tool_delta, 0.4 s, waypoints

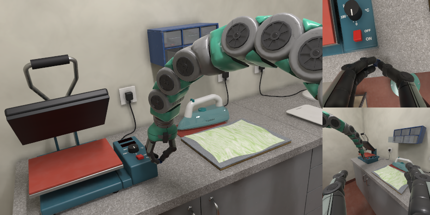R 618 275 771, -97 7 24, 24 -5 97, 126, tips 0 -75 146, 12 74 147, -12 74 147. L -47 461 761, -18 96 24, 96 11 25, 2, tips 0 11 145, 12 -7 146, -12 -8 146. Camera 576, -3 35 94, 100 9 0

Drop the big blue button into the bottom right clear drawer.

R500500500500500500500 L541529433517549503498t500495498i500503498m500505498
